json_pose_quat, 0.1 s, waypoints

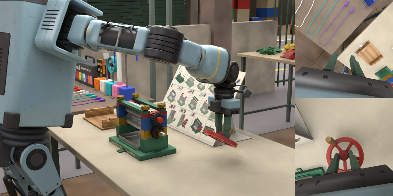R 363 -577 97, -6 -2 -100, -25 -97 4, 29. L 400 361 319, 0 0 -100, 26 -96 0, 38. Base. Camera -761 -1410 544, 67 71 -23, 73 -69 -2
{"right": {"position": [0.363, -0.577, 0.097], "rotation": [0.015, 0.992, -0.125, -0.027], "gripper": 0.029}, "left": {"position": [0.400, 0.361, 0.319], "rotation": [0.002, 0.991, 0.133, -0.002], "gripper": 0.038}, "base": [0.000, 0.000, 0.000]}

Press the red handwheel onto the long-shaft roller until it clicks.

{"right": {"position": [0.358, -0.576, 0.100], "rotation": [0.014, 0.985, -0.161, -0.055], "gripper": 0.000}, "left": {"position": [0.399, 0.360, 0.318], "rotation": [0.000, 0.991, 0.130, 0.000]}}
